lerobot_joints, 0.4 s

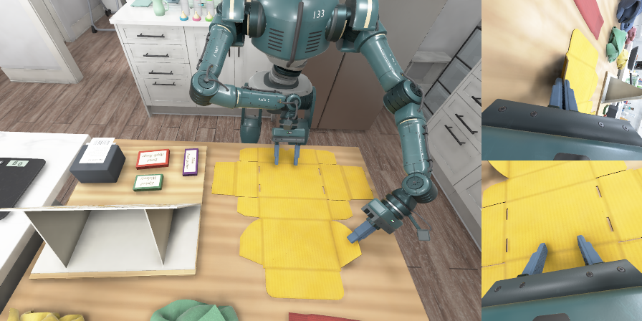R joints 71 14 -108 112 24 -88 107, 416 8 19, 65 3 -76, 5 -100 1, 59. L joints 67 24 -69 36 112 -51 2, 697 176 42, 41 -62 -67, 4 -73 69, 2. Torso joints 440. Base. Camera 954 -128 660, -64 -4 -77, -7 100 2
{"right_j1.pos": 71.3, "right_j2.pos": 13.5, "right_j3.pos": -108.3, "right_j4.pos": 112.3, "right_j5.pos": 24.2, "right_j6.pos": -88.1, "right_j7.pos": 106.9, "right_grip.pos": 54, "left_j1.pos": 66.5, "left_j2.pos": 23.7, "left_j3.pos": -68.8, "left_j4.pos": 35.7, "left_j5.pos": 111.9, "left_j6.pos": -50.9, "left_j7.pos": 2.1, "left_grip.pos": 2, "t1.pos": 440.4, "forward.pos": 0.0, "left.pos": 0.0, "turn_left.pos": 0.0}

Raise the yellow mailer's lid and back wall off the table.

{"right_j1.pos": 70.2, "right_j2.pos": 13.6, "right_j3.pos": -109.2, "right_j4.pos": 111.5, "right_j5.pos": 23.1, "right_j6.pos": -87.4, "right_j7.pos": 107.3, "right_grip.pos": 54, "left_j1.pos": 63.1, "left_j2.pos": 33.1, "left_j3.pos": -65.3, "left_j4.pos": 51.4, "left_j5.pos": 117.2, "left_j6.pos": -47.8, "left_j7.pos": -8.5, "left_grip.pos": 4, "t1.pos": 438.4, "forward.pos": -0.1, "left.pos": 0.0, "turn_left.pos": 0.0}
